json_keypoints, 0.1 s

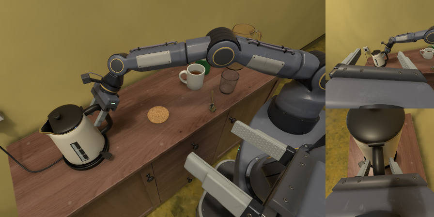R 666 255 951, 26 62 -74, 92 -39 0, 55. L 220 322 1264, 97 -24 -7, -24 -89 -39, 110. Camera 211 463 1498, 37 -52 -77, -85 -53 -5
{"right": {"points": [635.2, 181.2, 1040.6, 632.0, 269.8, 951.4, 700.9, 240.6, 951.3]}, "left": {"points": [103.6, 349.9, 1272.8, 204.1, 263.8, 1239.1, 235.8, 379.4, 1289.4]}}

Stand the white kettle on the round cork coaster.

{"right": {"points": [635.3, 182.7, 1038.2, 632.2, 271.4, 949.2, 701.1, 242.1, 949.1]}, "left": {"points": [103.5, 349.6, 1272.7, 204.0, 263.6, 1239.1, 235.7, 379.1, 1289.6]}}
